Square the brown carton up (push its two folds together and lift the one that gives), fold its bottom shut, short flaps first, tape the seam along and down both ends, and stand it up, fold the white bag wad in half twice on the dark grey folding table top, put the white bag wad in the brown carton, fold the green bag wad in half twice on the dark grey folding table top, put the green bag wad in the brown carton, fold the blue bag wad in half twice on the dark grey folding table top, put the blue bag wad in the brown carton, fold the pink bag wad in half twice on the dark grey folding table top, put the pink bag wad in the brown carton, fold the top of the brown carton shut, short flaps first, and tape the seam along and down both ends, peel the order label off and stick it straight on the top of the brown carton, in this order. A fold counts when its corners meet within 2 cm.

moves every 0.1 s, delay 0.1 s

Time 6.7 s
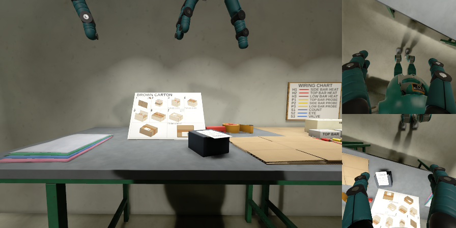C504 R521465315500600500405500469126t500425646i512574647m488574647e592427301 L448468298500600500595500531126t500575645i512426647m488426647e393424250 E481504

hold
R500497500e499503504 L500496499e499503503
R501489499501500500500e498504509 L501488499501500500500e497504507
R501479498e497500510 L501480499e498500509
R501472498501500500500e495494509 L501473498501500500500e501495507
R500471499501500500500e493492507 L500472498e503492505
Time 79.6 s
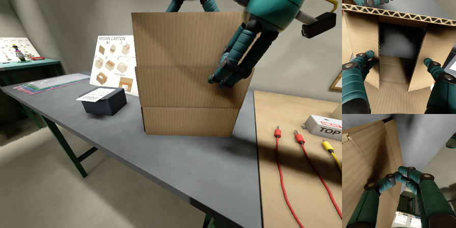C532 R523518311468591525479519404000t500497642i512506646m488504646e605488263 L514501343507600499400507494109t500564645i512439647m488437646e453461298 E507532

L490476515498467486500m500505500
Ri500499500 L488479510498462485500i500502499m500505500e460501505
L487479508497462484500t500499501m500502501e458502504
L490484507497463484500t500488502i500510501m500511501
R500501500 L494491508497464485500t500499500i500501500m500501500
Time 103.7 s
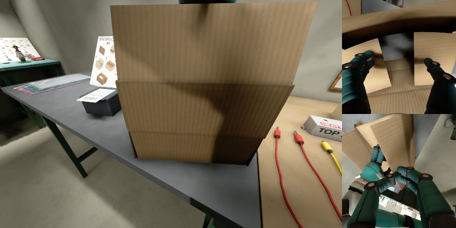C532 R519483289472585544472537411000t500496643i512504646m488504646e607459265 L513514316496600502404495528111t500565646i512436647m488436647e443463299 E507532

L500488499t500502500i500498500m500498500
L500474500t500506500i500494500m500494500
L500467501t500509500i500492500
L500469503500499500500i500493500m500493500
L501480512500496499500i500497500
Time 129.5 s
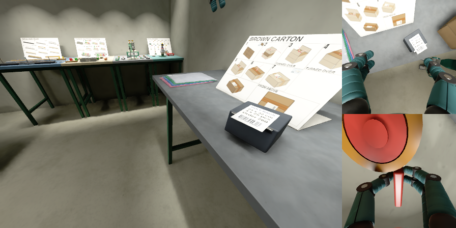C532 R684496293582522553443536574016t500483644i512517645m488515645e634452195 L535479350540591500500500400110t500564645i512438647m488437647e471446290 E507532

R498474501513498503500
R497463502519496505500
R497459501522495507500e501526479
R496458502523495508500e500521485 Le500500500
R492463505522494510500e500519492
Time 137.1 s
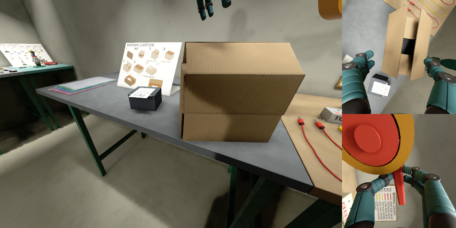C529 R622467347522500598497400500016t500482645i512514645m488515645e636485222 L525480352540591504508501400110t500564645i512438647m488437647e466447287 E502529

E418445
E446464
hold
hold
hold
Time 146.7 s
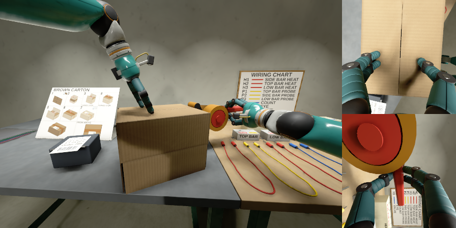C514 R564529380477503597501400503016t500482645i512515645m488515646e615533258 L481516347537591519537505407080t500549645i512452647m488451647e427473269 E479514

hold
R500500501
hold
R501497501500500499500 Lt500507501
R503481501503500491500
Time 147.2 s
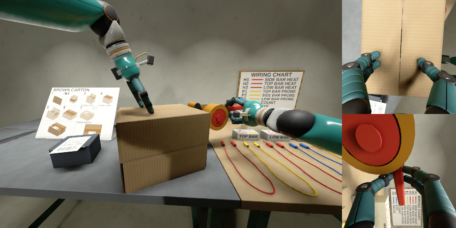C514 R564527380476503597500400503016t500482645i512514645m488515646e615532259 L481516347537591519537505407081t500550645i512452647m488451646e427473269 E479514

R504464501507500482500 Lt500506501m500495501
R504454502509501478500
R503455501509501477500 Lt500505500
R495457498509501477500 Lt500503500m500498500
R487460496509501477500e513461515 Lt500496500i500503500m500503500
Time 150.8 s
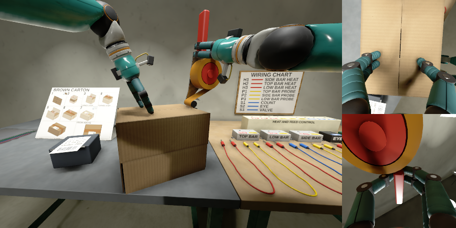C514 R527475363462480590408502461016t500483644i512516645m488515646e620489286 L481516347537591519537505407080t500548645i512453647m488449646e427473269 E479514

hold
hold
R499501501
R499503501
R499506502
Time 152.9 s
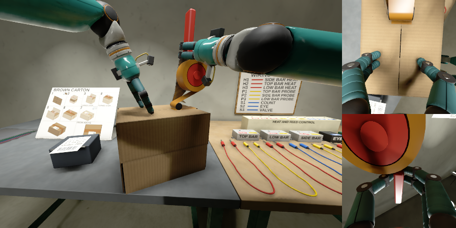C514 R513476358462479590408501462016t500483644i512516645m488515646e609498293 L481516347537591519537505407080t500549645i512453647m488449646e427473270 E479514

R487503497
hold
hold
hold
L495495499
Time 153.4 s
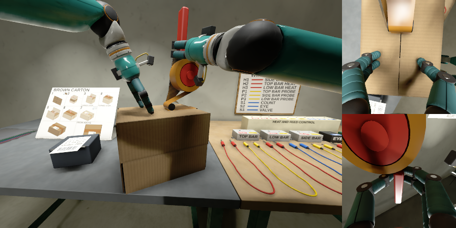C514 R508476356462479590408501462016t500483644i512516645m488515646e604500295 L481516347537591519537505407080t500549645i512453647m488449646e427473270 E479514

L488475494t500501501i500498500m500502501
L477458483t500504500i500496500m500499500
L467455470t500505500i500495500m500496500
L461460463e453481474
L459462461m500498500
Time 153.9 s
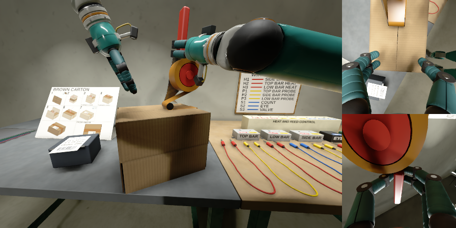C514 R508476356462480590408501461016t500483644i512517645m488515646e604500295 L470499337536591520537506407086t500552646i512449647m488449647e416467265 E479514

L459462461
L460462461
L461463461
L462464462
L464465463e476485468
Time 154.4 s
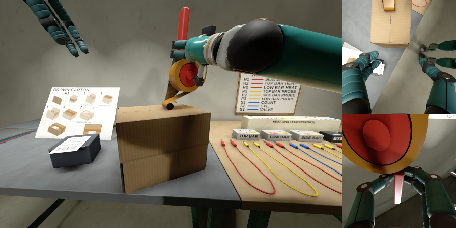C514 R508476356462479590408501461016t500483644i512517645m488515646e604500295 L448478316535591520537506407088t500553646i512448647m488448647e394458248 E479514

L465466463e479485467
L465466462e482486468
L465465462
L465466463499500499500
L465465463e490483468
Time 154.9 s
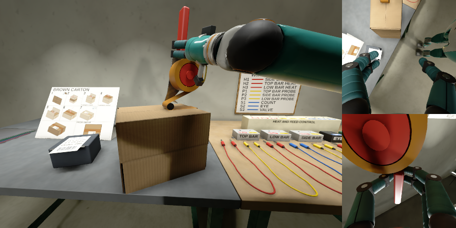C514 R508476356462479590408501462016t500483644i512517645m488515646e604500295 L429459296536591520537506407088t500553646i512448647m488448647e383450231 E479514

L465466463e493480467
L468468465e496479468
L480481479e499485480
L493494494
L499501501
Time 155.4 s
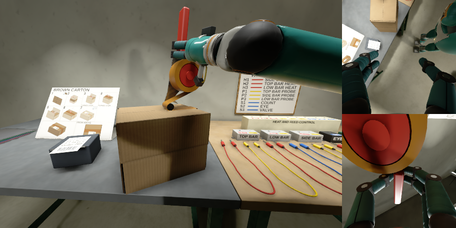C514 R508476356462479590408501462016t500483644i512517645m488515646e604500295 L414444280536591520537506407088t500553646i512448647m488448647e379441215 E479514

hold
R498501499
R490501496t500521490i500481492
R482501493
R478502492
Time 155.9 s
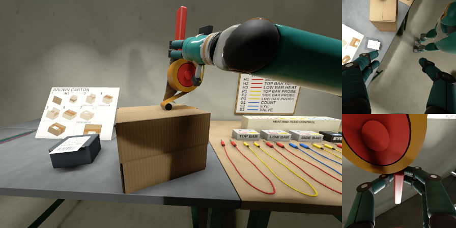C514 R506476355462480590408501461016t500483644i512517645m488515646e603501296 L414444280536591520537505407088t500553646i512448647m488448647e379440215 E479514

R477502491
R477501491
R477501491
R478501492
R477501491
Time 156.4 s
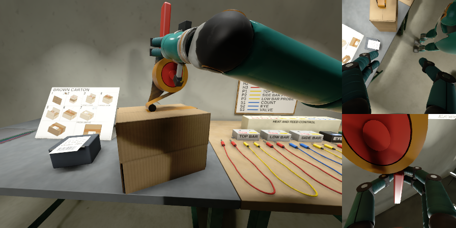C514 R494476350462480590408501462016t500483644i512517645m488515646e590506301 L414444280536591520537505407088t500553646i512448647m488448647e379440215 E479514

R477501491
R478501491
R478501491
R478501492
R477501492
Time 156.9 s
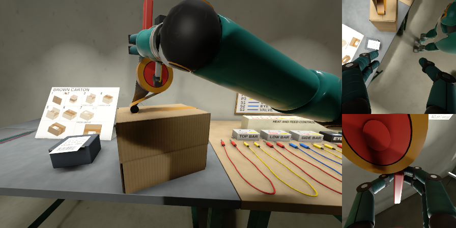C514 R481476345462480590408501462016t500483644i512517645m488515646e576509303 L414444280536591520537505407088t500553646i512448647m488448647e379440215 E479514

R479501492
R487501495
R495501498
hold
hold
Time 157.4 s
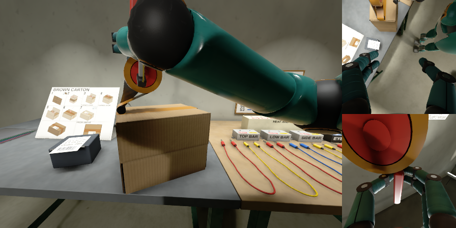C514 R474476342462480590408501462016t500483644i512517645m488515646e566511304 L414444280536591520537505407088t500553646i512448647m488448647e379440215 E479514

R478498491504501490500 Lt500504500i500496500m500496500
R456494482508502480500e459480508
R445494478510502475500e451474507
R447495479510502475500e453474503
R455500481510501476500e460479500
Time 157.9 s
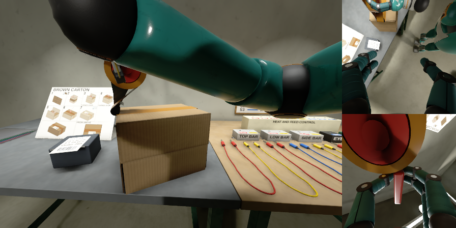C514 R456475335459481589411531466016t500483644i512517645m488515646e553504306 L414444280536591519537505407095t500557646i512445647m488445647e379440214 E479514

R463510484510501477500e469484498 L502500500
R466517486510501477500e473488496 L502501501
R466516486509501477500e473488494 L504502503
R465517486509501477500e472488492 L511508510
R466520487509501477500e472489491 L521515519
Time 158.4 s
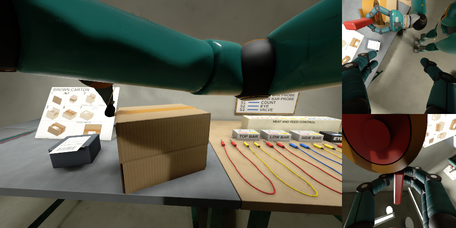C514 R437480328454484587430567475016t500483644i512517645m488515646e534496304 L415444280536591520537505407095t500557646i512444647m488445647e379440215 E479514

R471526489509500477500e476493491 L536524531
R476532490510500476500t500520491e480496491 L548532540
R478536491510501476500e480498489 L554536544
R478535492510501476500 L554536545500500500500
R481535492509501477500 L553535545
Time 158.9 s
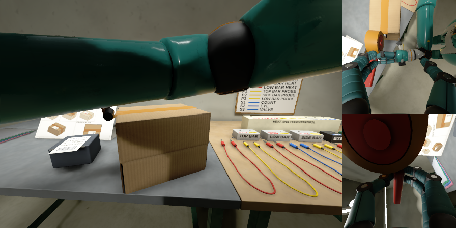C514 R420498321449490586469595493016t500483644i512517645m488515646e521493299 L438460300536591519537505407095t500557646i512444647m488445647e385443230 E479514

R485534494508500479500 L553536545
R491533496507500481500 L553537545
R495532498506500483500 L551538544e537513538
R496531498506500483500 L542542542e536515533
R496529498506501484500 L533546541e534520529
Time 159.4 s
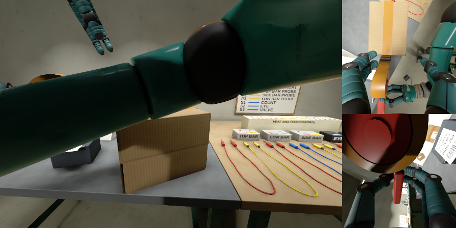C514 R414516319447497585504600507016t500483644i512517645m488515646e513496293 L466480323536591518536504407095t500557646i512444647m488445647e403450253 E479514

R496524498505501487500 L527550540e534524527
R497518498504500490500 L526551539501500500500e537525524
R499509499 L525550538
L522547534
R501500500500500499500 L514537522
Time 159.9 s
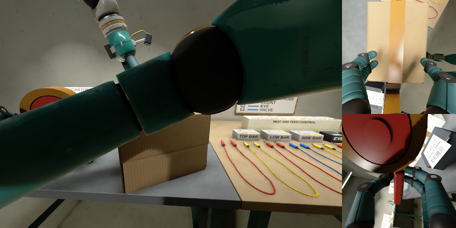C514 R412526318448499585521597514016t500483644i512517645m488515646e510498289 L482506344537591518536504407095t500557646i512444647m488445647e424462267 E479514

R500499500 L505525511
L500518504
L499517501
L500511500
hold
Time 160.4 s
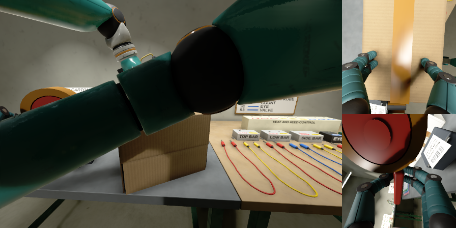C514 R412526318447500585521597513016t500483644i512517645m488515646e510498290 L485516349537591519537504407096t500557646i512444647m488444647e432470270 E479514

hold
hold
Rt500520492i500480491
hold
R500497501
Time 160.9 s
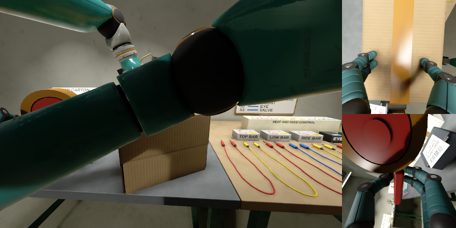C514 R412527318447500585521597513016t500483644i512517645m488515646e510498290 L484516349538591519537504407096t500557645i512444647m488444646e432470270 E479514

R500496501
R500496501
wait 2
R500498501
R501498501
R504499500
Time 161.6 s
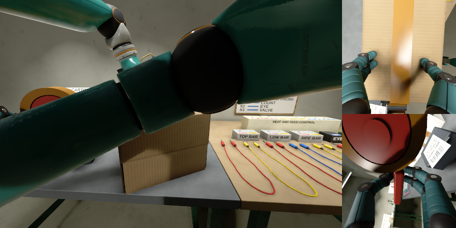C514 R412526318447500585521597513016t500483645i512517645m488515646e510498290 L484516349537591519537504407096t500557645i512444647m488444646e432470270 E479514

R506499498
R506499497
R505499497 Lm500500501
hold
hold
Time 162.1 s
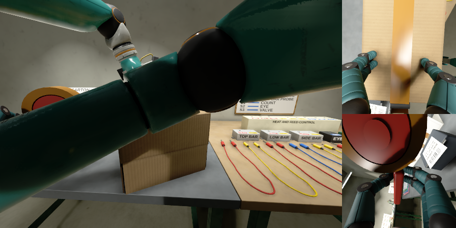C514 R415525316447500585521597513016t500483645i512517645m488515646e512498291 L484516349537591519537504407096t500557645i512444647m488444646e432470270 E479514

Lm500501501
hold
R500499502
R502499505
R503499508
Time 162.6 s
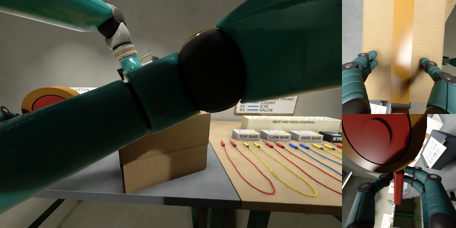C514 R415525316447500585521597513016t500483645i512517645m488515646e512498292 L484516349537591519537504407096t500557645i512444647m488444647e432470270 E479514

R502500508
R502500509
R503500508 Lt500499500
hold
hold
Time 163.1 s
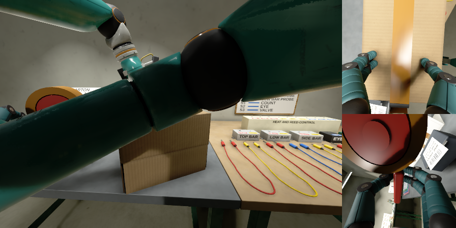C514 R415525319447500585521597514016t500482645i512517645m488515646e513498292 L485516349537591519537504407096t500557645i512444647m488444647e432470271 E479514

L499511500
hold
R503503505 Lt500500501
R503506505
R503508504500501500500 Lm500502500
R503509504
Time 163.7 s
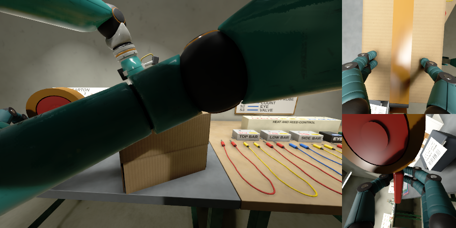C514 R415527319447500585521597514016t500482645i512516645m488515646e513498292 L485516349538591519537504407095t500557645i512444647m488443647e432470270 E479514

R503509504
R503508503500501501500
R503508503 Lt500500501
R503508503
R503508503500501500500
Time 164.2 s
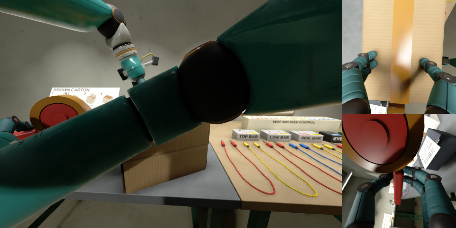C514 R415531319447499585519597513016t500482645i512516645m488514645e512501290 L485516349538591519536504407096t500557646i512444647m488444646e432470270 E479514

R503508503499501501500
R503508504
R503509504
R503509503500501500500 Lt500501500
R504508503500501501500t500522490 Lm500502501
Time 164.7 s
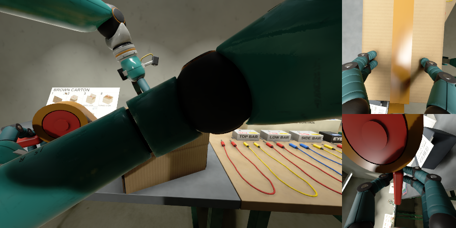C514 R415536319447499585518598512016t500482645i512516645m488514645e512504289 L485516349538591518536504407096t500557646i512444647m488444646e432470270 E479514

R503505503
hold
hold
R501493501499500502500 L494491498t500504500i500496500m500497501
R499486500498500505500 L487471493t500505500
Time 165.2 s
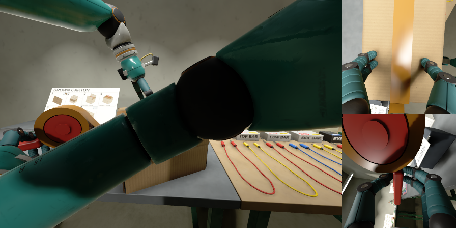C514 R415537319447499585516598511016t500482645i512516645m488514645e512506288 L484516349537591518536504407096t500558646i512444647m488444647e432470270 E479514

R496481497498500507500 L476456483t500503500m500497500e467475487
R495481494498500507500 L465459469m500498499e452476479
R494484494497500506500 L457464462
R495484495497500506500 L456466461
R496483496497500507500 L456465461
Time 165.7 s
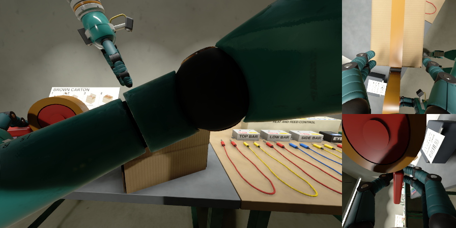C514 R413527317448497585503600506016t500482645i512517645m488514645e512503289 L467495335536591520537506407104t500562646i512441647m488440647e413459262 E479514

R497483496498500506500 L457465460
R498482495498500505500 L458465460e466484465
R499481495498500505500 L460464460e471483465
R500480496498500506500 L462463461e475485465
R500481496498499505500 L463465461e479487466
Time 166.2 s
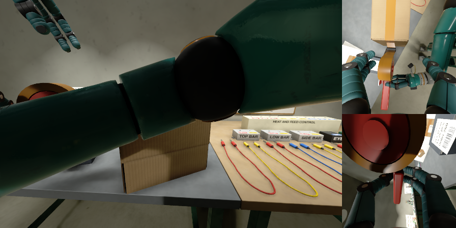C514 R412517315448494585491600501016t500482645i512517645m488514645e511500289 L445476314536591520537506407104t500562646i512441647m488440647e392451243 E479514

R500480496499499505500m500483493 L464464461
R500480496499500505500 L464463461499500499500
R500481496498500505500 L464464461
R501480497498500506500 L464464461
R505478501497500508500 L465464462
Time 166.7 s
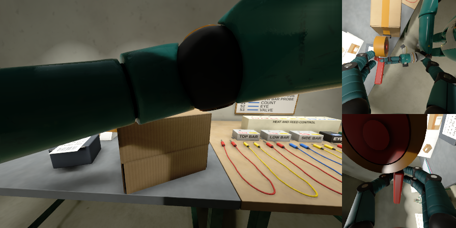C514 R412506313448492585480598497016t500482645i512517645m488514646e511497291 L425456293537591520537505407104t500562646i512441647m488440647e382445225 E479514

R510476503496500510500 L467466464
R513474505495499512500 L480479477
R513475506495499512500
R514476507495500512500e511495510 L500501501
R514475506495500513500e510495510
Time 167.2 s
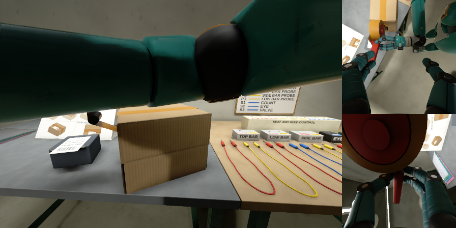C514 R418493315450489586460591488016t500482645i512517645m488515646e515495295 L413445280537591519537505407104t500562646i512441647m488440647e379441215 E479514

R514474505495499513500e510496509 Le501497499
R514474506496499512500
R514473506496500512500
R514475506495500512500
R513475506495499512500
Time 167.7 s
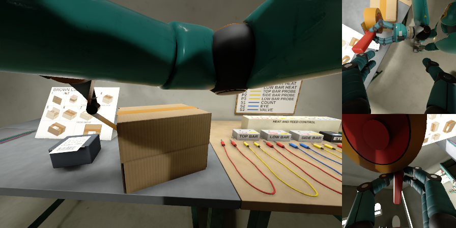C514 R425479318452485587439576479016t500482645i512517645m488514646e521493299 L413445281536591519537505407104t500562646i512441647m488440647e379440215 E479514

R512476506496500511500
R508485503498500507500
hold
hold
hold
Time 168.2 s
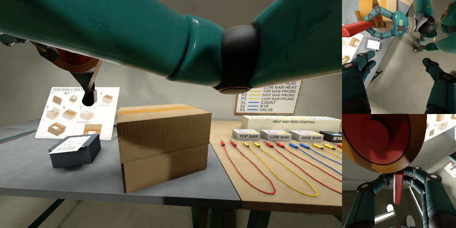C514 R430471320454484587429566475016t500482645i512517645m488515646e524493301 L413445281536591519537505407104t500562646i512441647m488440647e379440215 E479514

hold
hold
R500500499
R500501498
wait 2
R523500508498503499500 L501510499504510501500t500497500i500501500m500502500
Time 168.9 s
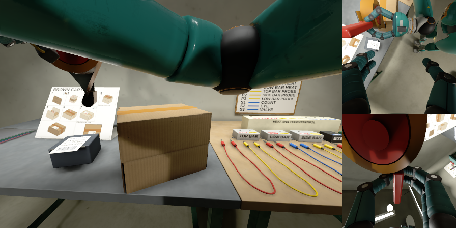C514 R430471319454483587429566475016t500482645i512517645m488515646e524493301 L413445281536591519537505407104t500562646i512441647m488440647e379440215 E479514

R546500517495506498500 L502520498509520503500t500489500i500509500m500510500
R556500521495507498500e540501516 L502524498511524504500t500487500i500511500m500512500
R556499520495507498500e541499514 L502523498511524503500i500511500m500512500
R555499520495507498500e541500512 L502523497510523503500t500495500i500504500m500505500
R555500520495507498500e542501510 L502524497510523503500t500497500i500504500m500504500
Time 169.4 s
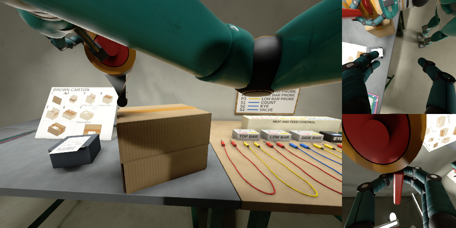C514 R451472327462491592428565476016t500482645i512517645m488515646e539494306 L414454280539590520505520402081t500550646i512451647m488451647e375446210 E479514

R555499521495507498500e543500507 L502523498511524503500t500504500m500503500
R555498520496507498500e543498504 L502523498511524503500t500493500i500511499m500512499
R555499520496508498500e544498502 L502524497511524503500t500498500i500502500m500501500
R554500520495508498500e545497500 L502524497510523503500t500490499i500507499m500506500
R554499520495507498500 L502523498510523503500t500501499i500496500m500495500
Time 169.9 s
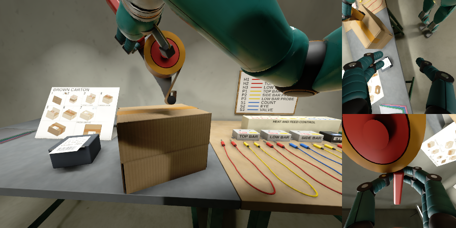C514 R482472338474501596427565479016t500482645i512517645m488515646e563495309 L416467279543588520461538416069t500545646i512459646m488460646e372453205 E479514

R554499520495507498500 L502523498511524503500t500502500m500496500
R554500520495507497500 L501524498511524504500
R554499520495507497500 L501523498511523504500
R554499520495508498500 L502523498511523503500
R554499519495508498500 L502522497510522503500
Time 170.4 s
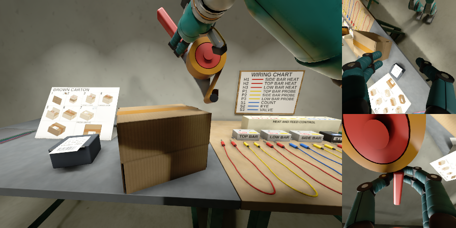C514 R512473349486511598427566482016t500482645i512517645m488515646e589492305 L417480278546587519428548450073t500546646i512455646m488456646e370460201 E479514

R554499520495507498500 L501514498506514502500
R550498518496506498500
R532499511497504498500
R511499503499502499500 L500500500
hold
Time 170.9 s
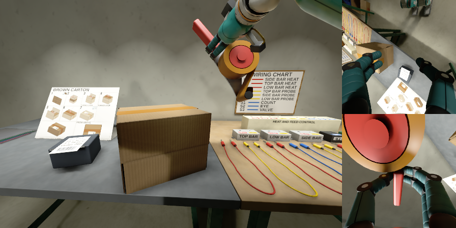C514 R538473359498520598426566485016t500482645i512517645m488515646e609486295 L417486277547586517419550471074t500546646i512455646m488455646e369463200 E479514

hold
hold
hold
R500499500
L500500499
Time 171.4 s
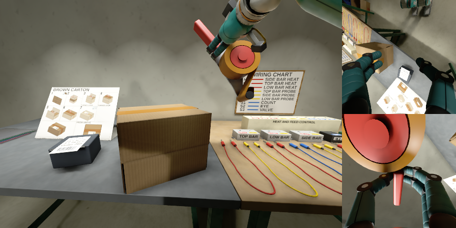C514 R538473359498520598426566486016t500482645i512517645m488515645e609486295 L417486277547586517419550470074t500546646i512455646m488455646e369463200 E479514

hold
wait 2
B502499504
B508497513
B516494527
R500501503499500499500 B524492540
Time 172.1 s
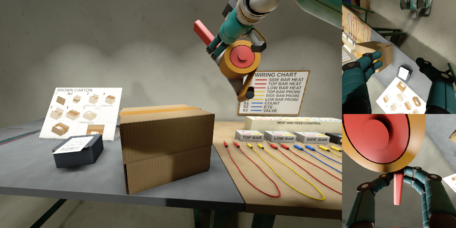C514 R538473359498519598426566486016t500482645i512517645m488515646e610486294 L417486277547586518419550471074t500546646i512455646m488455646e369463201 E479514

L500501503 B531490552
B537488562
R499499500 B541487569
B543486573
B543486574
